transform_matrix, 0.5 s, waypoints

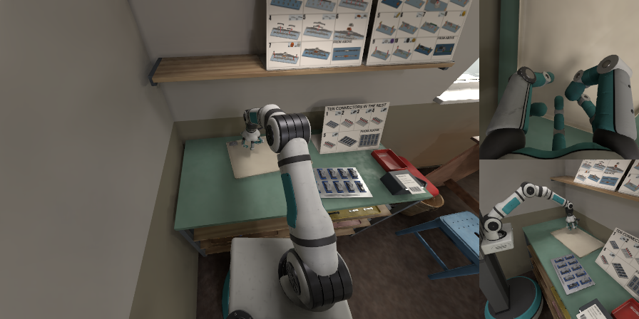R 757 126 68, 18 -3 -98, -88 43 -18, 38, tips 0 -27 147, 25 -8 108, 16 22 147, -16 21 147, -25 -9 108. Base. Camera 21 189 794, 64 1 -77, 1 -100 0
matrix: -0.428 -0.885 0.185 0.757 -0.902 0.430 -0.032 0.126 -0.051 -0.181 -0.982 0.068; gripper: 0.038; thumb: 0.000 -0.027 0.147; index: 0.025 -0.008 0.108; middle: 0.016 0.022 0.147; ring: -0.016 0.021 0.147; little: -0.025 -0.009 0.108
base: 0.000 0.000 0.000

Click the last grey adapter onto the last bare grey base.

matrix: 0.117 -0.969 0.216 0.798 -0.991 -0.127 -0.032 0.212 0.058 -0.210 -0.976 0.065; gripper: 0.037; thumb: 0.000 -0.026 0.146; ring: -0.016 0.022 0.146; little: -0.026 -0.008 0.109
